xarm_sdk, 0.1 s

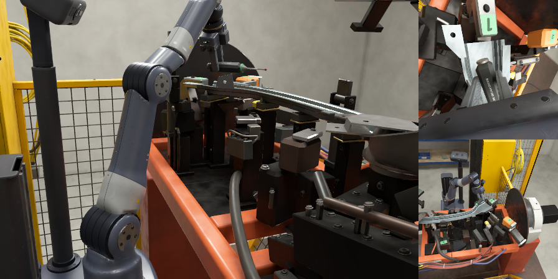R 448 298 369, 30 32 -90, 63 63 44, 30. Camera -7 -813 480, 35 89 -29, 93 -36 2
arm.set_servo_cartesian([448.0, 298.3, 369.2, 153.9, -0.9, 135.4])
arm.set_gripper_position(228)

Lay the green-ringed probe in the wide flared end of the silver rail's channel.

arm.set_servo_cartesian([454.7, 313.6, 352.9, 155.5, -3.5, 130.4])
arm.set_gripper_position(0)
